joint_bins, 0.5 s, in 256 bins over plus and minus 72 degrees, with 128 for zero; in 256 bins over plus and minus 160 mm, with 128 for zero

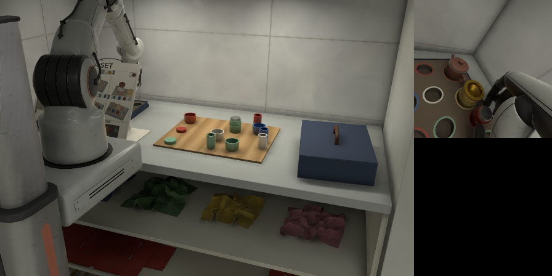R joints -21 56 72 32 22 -57, 777 349 36, 3 2 -100, 76 64 3, 26, tips 24 33 154, 24 99 157, 9 63 97, -14 59 84, -31 57 76. Torso joints 572. Base. Camera -620 -633 580, 84 36 -40, 39 -92 0

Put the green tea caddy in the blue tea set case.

130 119 134 125 132 127 57 127 125 130 127 131 130 128 127 133 128 127 132 129 127 131 128 128 128 128
